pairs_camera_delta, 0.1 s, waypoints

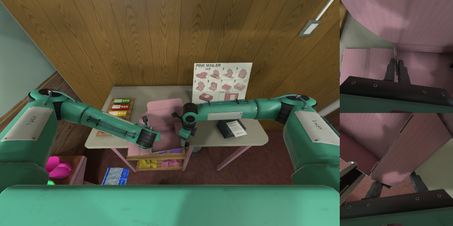R 91 153 645, 1 74 67, 52 -58 63, 63. L -112 137 688, -6 15 99, 100 -3 7, 8. Base. Head 0 50. Camera 1508, 0 -64 -77

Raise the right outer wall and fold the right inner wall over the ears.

R: position x=-16 y=-3 z=+2 rotation rx=+0.2 ry=-15.4 rz=-14.6 grip=-4 | L: position x=+8 y=+1 z=+3 rotation rx=-0.1 ry=+3.3 rz=+0.9 grip=-8 | base forward=-1 left=+0 turn_left=+0.0 | head pan=+0.5 tilt=-0.1
